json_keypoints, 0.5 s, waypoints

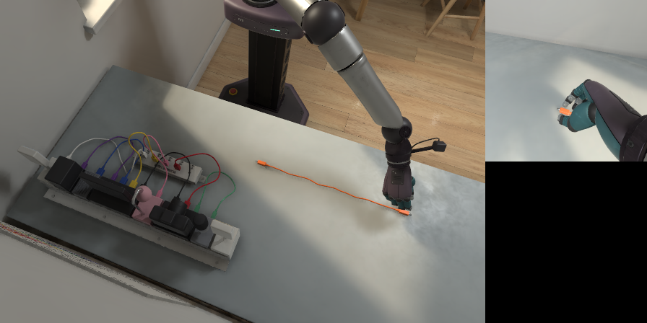R 495 646 834, 0 55 -84, 100 1 0, 8, tips 15 31 125, 16 63 126, 6 44 74, -10 40 66, -21 39 59. Base. Camera 969 316 1797, -39 -17 -90, -37 93 -1
{"arm": {"points": [495.1, 580.8, 934.7, 480.8, 646.1, 834.1, 508.4, 646.4, 834.1], "thumb": [14.6, 30.8, 124.6], "index": [15.5, 63.1, 125.8], "middle": [6.2, 43.7, 74.4], "ring": [-9.7, 40.4, 66.1], "little": [-21.3, 39.1, 59.4]}, "base": [0.0, 0.0, 0.000]}

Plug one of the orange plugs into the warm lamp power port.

{"arm": {"points": [504.6, 582.1, 918.2, 488.1, 647.5, 817.6, 520.2, 647.8, 817.7], "thumb": [14.6, 27.8, 124.6], "index": [14.5, 66.1, 125.8], "middle": [5.9, 43.9, 73.7], "little": [-20.9, 39.1, 59.0]}, "base": [0.2, 0.1, 0.000]}
